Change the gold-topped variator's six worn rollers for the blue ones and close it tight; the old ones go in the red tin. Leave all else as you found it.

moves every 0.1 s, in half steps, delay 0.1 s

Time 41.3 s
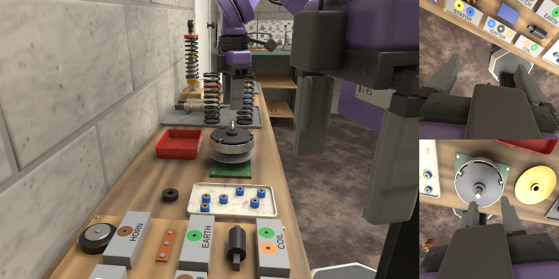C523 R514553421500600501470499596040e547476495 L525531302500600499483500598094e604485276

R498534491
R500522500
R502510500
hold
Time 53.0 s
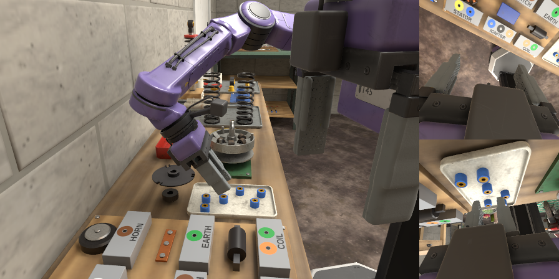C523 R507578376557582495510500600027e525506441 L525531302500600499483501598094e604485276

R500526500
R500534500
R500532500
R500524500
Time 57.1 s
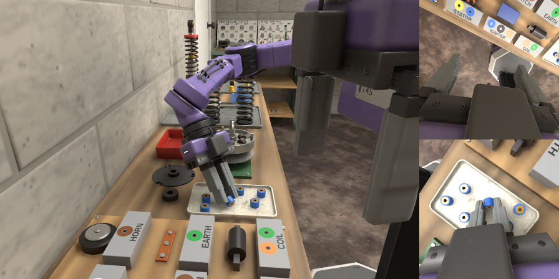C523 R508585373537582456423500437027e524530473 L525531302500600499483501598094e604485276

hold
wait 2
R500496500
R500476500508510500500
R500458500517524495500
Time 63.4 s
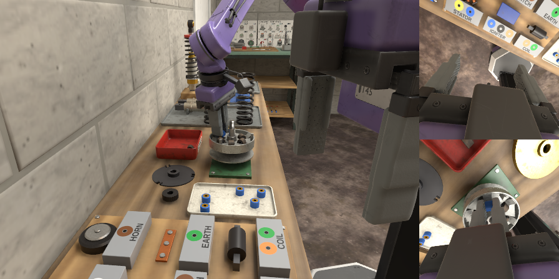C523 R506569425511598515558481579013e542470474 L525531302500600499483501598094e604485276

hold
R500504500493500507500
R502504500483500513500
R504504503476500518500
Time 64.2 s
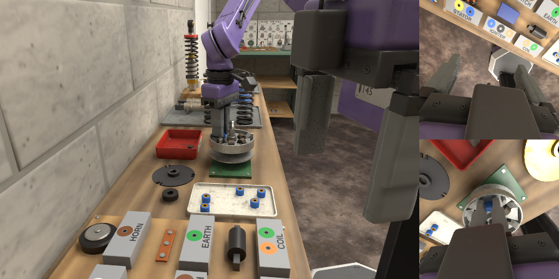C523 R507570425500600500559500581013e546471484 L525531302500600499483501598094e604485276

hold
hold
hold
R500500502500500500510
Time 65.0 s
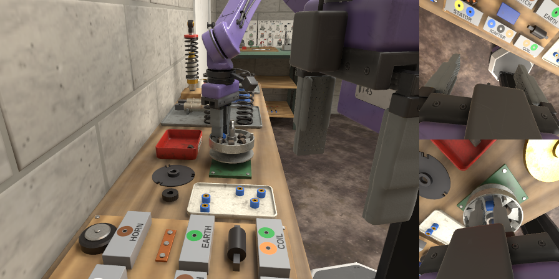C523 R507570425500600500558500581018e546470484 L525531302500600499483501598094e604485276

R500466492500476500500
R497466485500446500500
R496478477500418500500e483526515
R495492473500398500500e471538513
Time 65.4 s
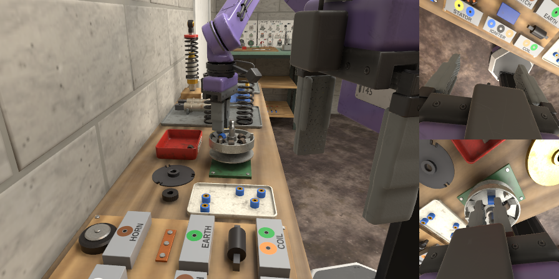C523 R506565423500600500535500594018e546471486 L525531302500600499483500598094e604485276

R494500470500392500500e467542510
R495502475500402500500e473536505
R496502479500416500500e477530502
R499500485500440500500e484522501
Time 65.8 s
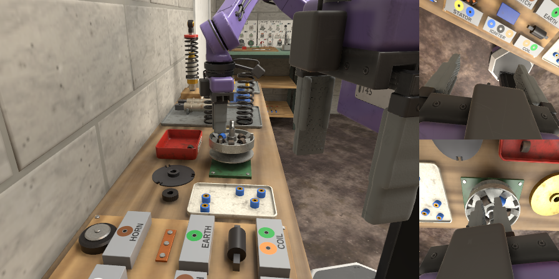C523 R505565418500600500471500596018e541478487 L525531302500600499483501598094e604485276

R498500489500462500500
R499500494500480500500
hold
R500500500
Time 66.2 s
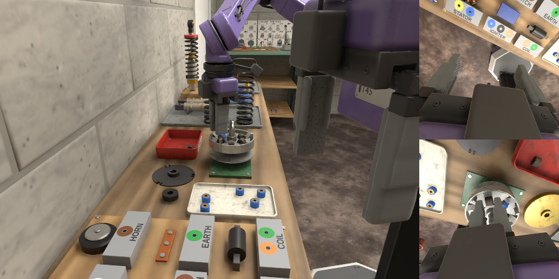C523 R505565417500600500459500591018e539480487 L525531302500600499483501598094e604485276

hold
hold
R500510500
R500522500
R500528500
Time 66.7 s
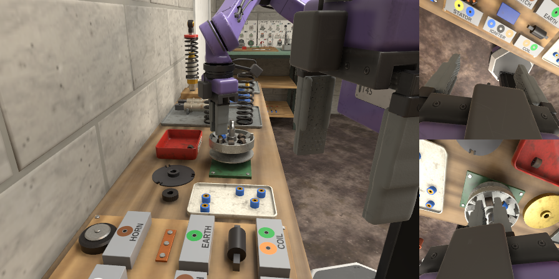C523 R505567417500600500459500591018e539480487 L525531302500600499483501598094e604485276

R500526500
R502518500
R504512501
R504504501
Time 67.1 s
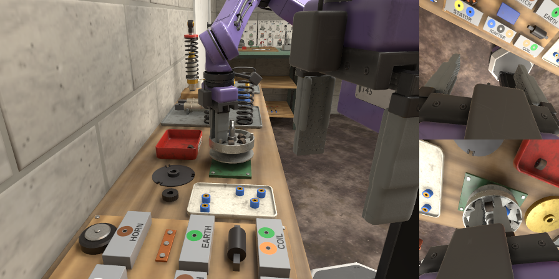C523 R505571417500600500459500591018e538481486 L525531302500600499483501598094e604485276

hold
hold
R500500500500498500490
hold
hold
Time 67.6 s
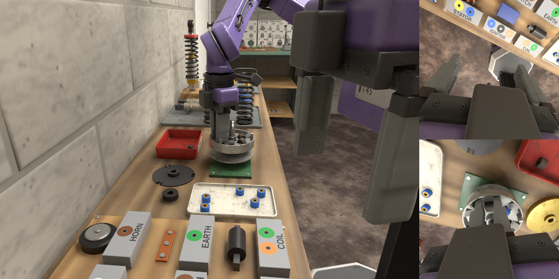C523 R506571417500600500458500591013e538481486 L525531302500600499483501598094e604485276

hold
R500496500
R500474500500500500504
R495452505e516488513
R469448524500502500500e514496521
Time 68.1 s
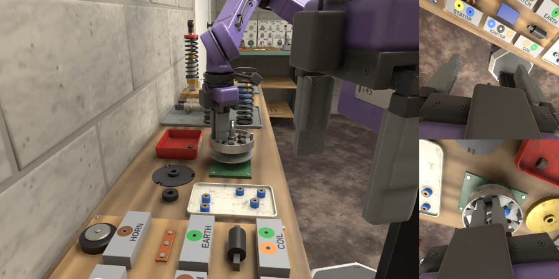C523 R505567417500600500458500591013e539480487 L525531302500600499483501598094e604485276

R436464546e507512528
R407498567500504500500
R393530579500504500500
R388554580500504500500
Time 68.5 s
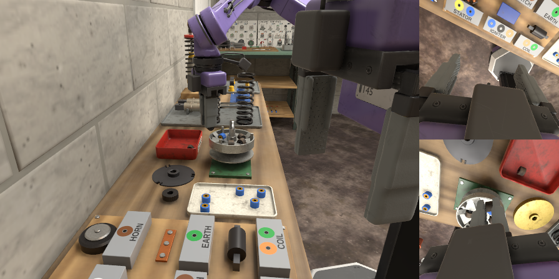C523 R492565426500600500460500592013e539484491 L525531302500600499483501598094e604485276

R396568575
R424582556502502502500e471556500
R455588534e476552499
R481574515
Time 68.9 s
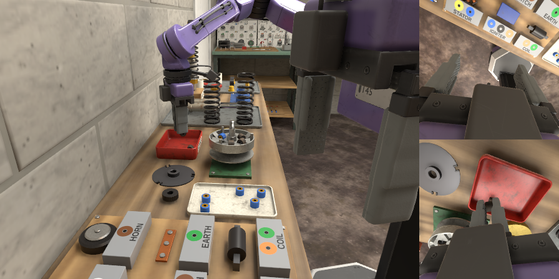C523 R478575436501600500461500592013e534493491 L525531302500600499483501598094e604485276

R493552505500500502500
R498526500
hold
hold
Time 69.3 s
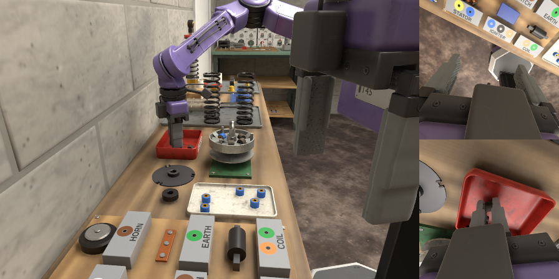C523 R477584438500600500461500592013e533496491 L525531302500600499483500598094e604485276

hold
R502500500500500500510
R502500500500500500509
hold
R500494500
R500472500
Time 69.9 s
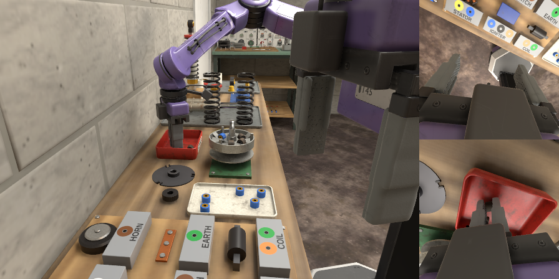C523 R477584438500600500461500592022e533496491 L525531302500600499483501598094e604485276

R503446494500500498500
R522424470505496493500
R545422439513490484500e496458450
R568440405519486475500e482464415
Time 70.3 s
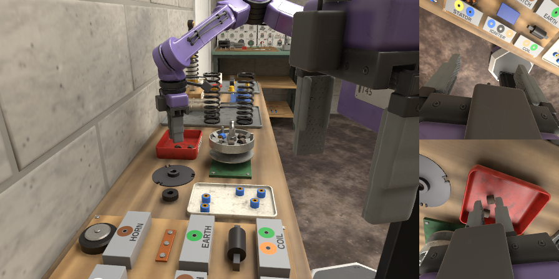C523 R479575435502600501460499592022e534490488 L525531302500600499483501598094e604485276

R582464386522482470505e475474387
R590482375523482466500e474488371
R592488373523480464500e480498362
R592490373521480463500e487510359
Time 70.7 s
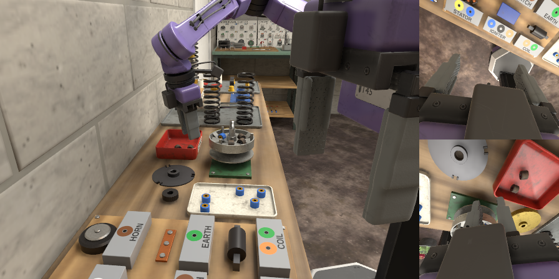C523 R492568416519597516451495587027e530487467 L525531302500600499483501598094e604485276

R592490373519480463500e494522354
R592494373519482463500e502536354
R587502379517484465500
R567532407512488472500
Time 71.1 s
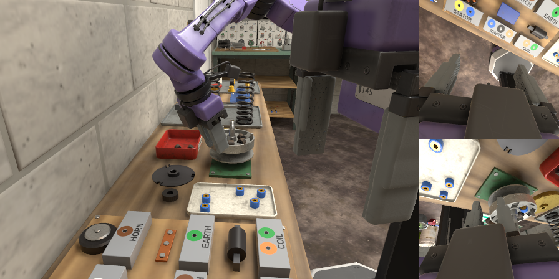C523 R510567391538587532439497579027e529492442 L525531302500600499483501598094e604485276

R544562441508492481500
R521566476
R507552493
R502528500
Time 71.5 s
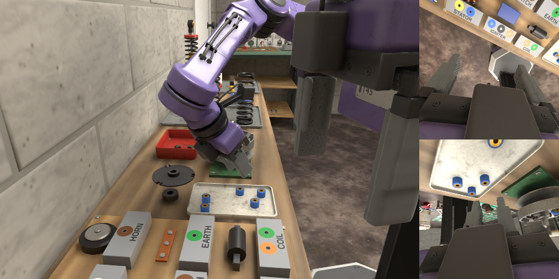C523 R515576384544582537436500577027e530501431 L525531302500600499483501598094e604485276

R500512500
hold
hold
hold
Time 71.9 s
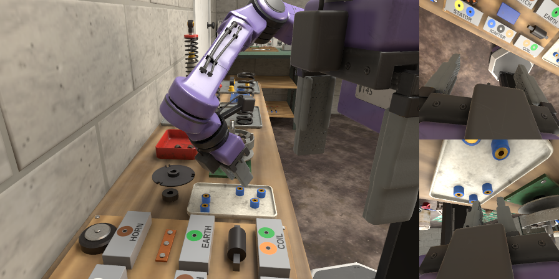C523 R515578384544582537436500577027e530502431 L525531302500600499483501598094e604485276

R500514502
R500526500
R500534500
R500532500e494526501
R500524502e493522503
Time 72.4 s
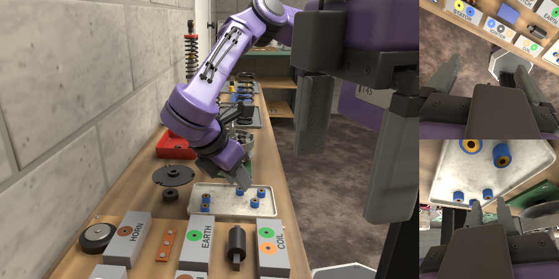C523 R515582384544582537436500577027e530505431 L525531302500600499483501598094e604485276

R500516502e496514501
hold
hold
hold
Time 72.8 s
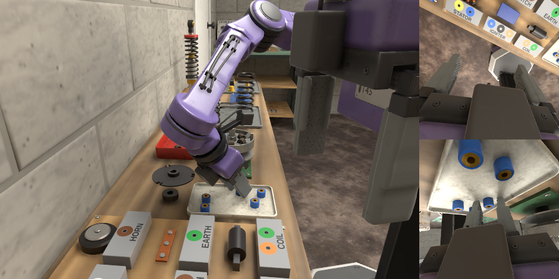C523 R515585384544582537436500577027e529506431 L525531302500600499483501598094e604485276

R500500500500500500483
hold
hold
hold
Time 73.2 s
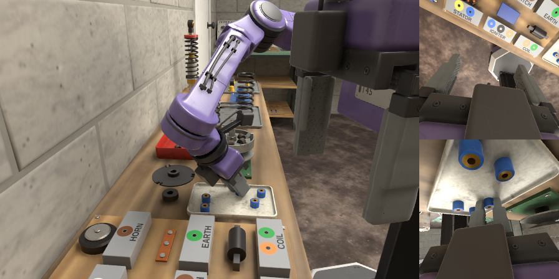C523 R515585384544582537436500577017e529506431 L525531302500600499483501598094e604485276

R500496500498500500500
R500480498494496499500
R498462498484490497500
R497460493463472491500
R494472489440452486500
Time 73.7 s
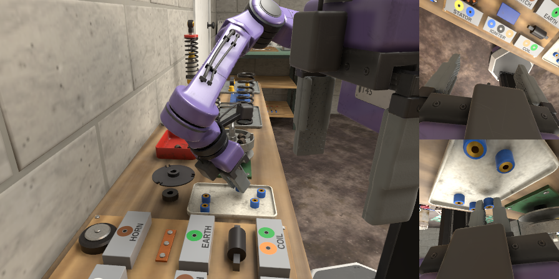C523 R515580383543585530429512570017e528503434 L525531302500600500483500598094e604485276

R491486486422438485500e469512594
R489496484414432489500e469530604
R489498484413430495500e474544603
R491500484414428501500e482550600
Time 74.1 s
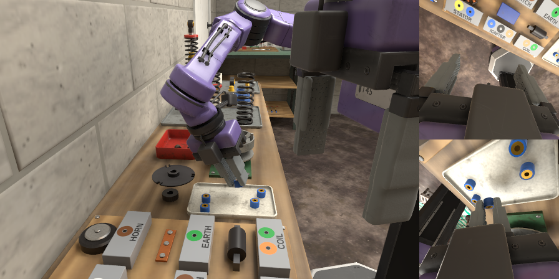C523 R514579381543590506413539530017e523506451 L525531302500600499483500598094e604485276

R491500484416428510500e488556591
R489500484416430514500e495564589
R489500484417430520500e500568584
R489502486420432525500e509574579
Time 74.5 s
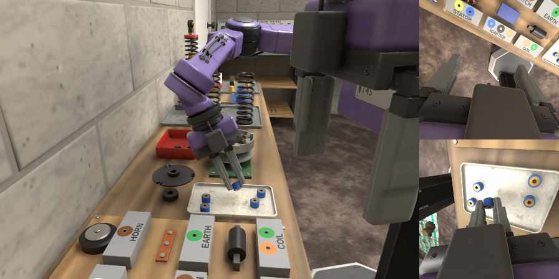C523 R512579378540589478410533471017e522517466 L525531302500600500483500598094e604485276

R491516486427440528500
R492528488440452527500
R495534493462470519500
R498530498
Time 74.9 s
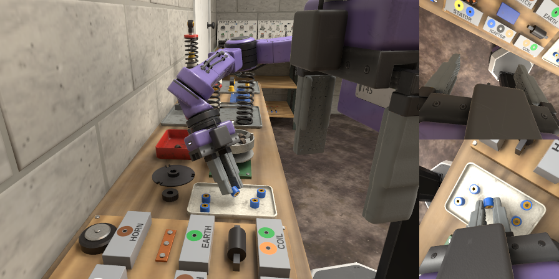C523 R511583376537582457422503438017e524529476 L525531302500600499483501598094e604484276

R500518498
hold
hold
R500500500500500500510
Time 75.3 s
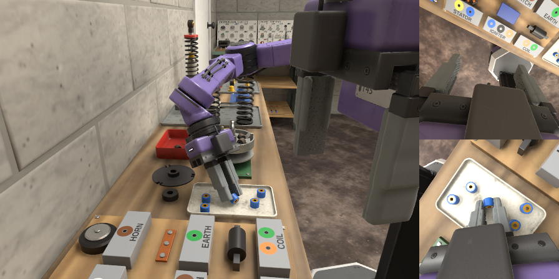C523 R511585375536582456423500436017e524530476 L525531302500600499483500598094e604484276

hold
hold
hold
R500496500502502498500
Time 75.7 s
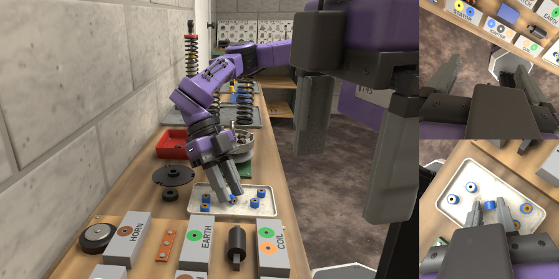C523 R511585375536582456423500436027e524530476 L525531302500600499483501598094e604484276

R500478500509510498500
R500458500517524495500
R500458500536550491500e491436486
R500474500553578488500e491422472
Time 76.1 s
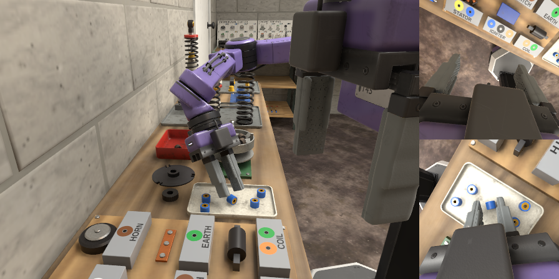C523 R510580375533585459415508448027e523524475 L525531302500600499483501598094e604484276

R500490498561596490500e492414456
R498496498562606494500e497406442
R498500498559612499500
R498500500554614505500e511406425
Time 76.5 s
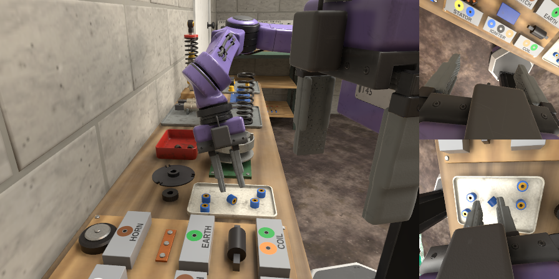C523 R510579375518596477403521510027e523508466 L525531302500600499483501598094e604485276

R498500500547612509500
R498500500538602514500e523426427
R500500500528580514500
R500500500518556510500
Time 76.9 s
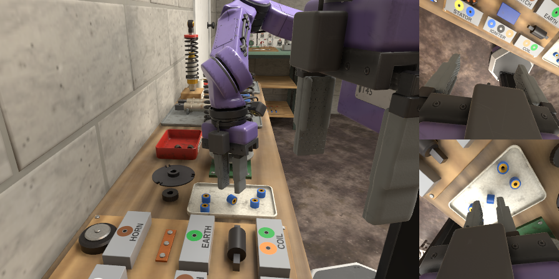C523 R510579375503600496426505568027e526495454 L525531302500600499483501598094e604485276

R500500502509532506500
hold
hold
hold
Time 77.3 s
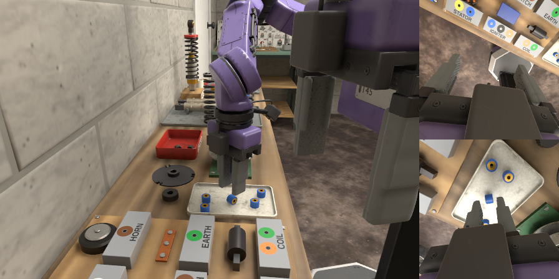C523 R510579375500600500437500577027e527492451 L525531302500600499483501598094e604485276

hold
R498510498500502500500
R498522498
R498528498500504500500
R498524500500502500500
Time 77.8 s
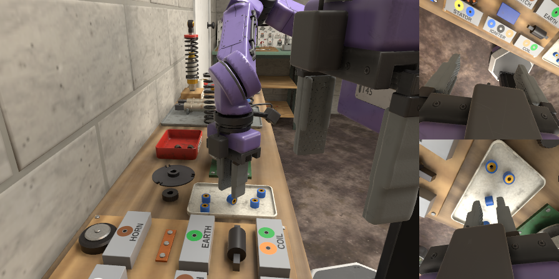C523 R510582375500600500438500578027e527493450 L525531302500600499483501598094e604485276

R500518500
R500512500
hold
hold
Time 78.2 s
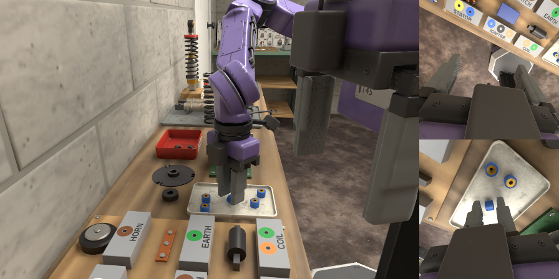C523 R510584374500600500438500578027e527494449 L525531302500600499483501598094e604485276

hold
R500500500500500500482
hold
hold
hold
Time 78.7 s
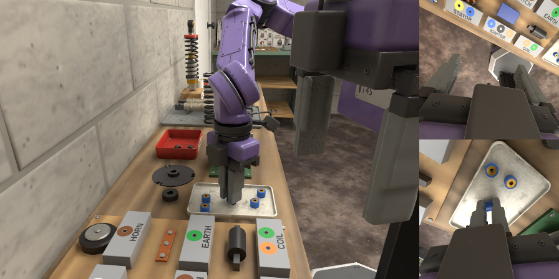C523 R510584374500600500438500578013e527494449 L525531302500600499483501598094e604485276

R500496502
R501476504e500494512
R500454512498502500500
R496436542494508497500
R493430576491514494500
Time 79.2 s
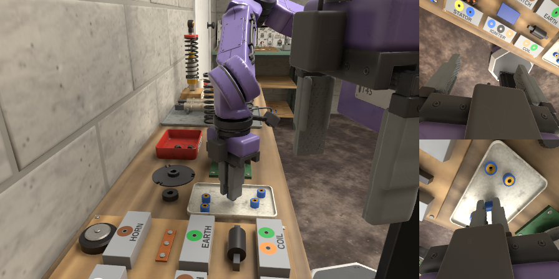C523 R509580376500600499438500579013e527492453 L525531302500600499483500598094e604485276

R490428604489516494500e518466628
R489430618487518491500
R489430620487520491500
R488434622488520489500e547490636
